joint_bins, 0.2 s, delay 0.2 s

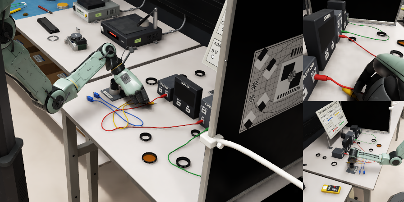R joints 26 24 82 -45 -98 120, 543 -412 20, 31 -39 -87, -82 -57 -4, 15, tips 22 32 129, 23 80 130, 8 53 89, -13 49 79. Torso joints 715. Base. Camera -1091 -648 1098, 83 10 -55, 15 -99 5

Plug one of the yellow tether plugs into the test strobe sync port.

129 127 126 126 131 129 23 128 130 128 128 128 128 128 128 128 128 128 128 128 128 128 128
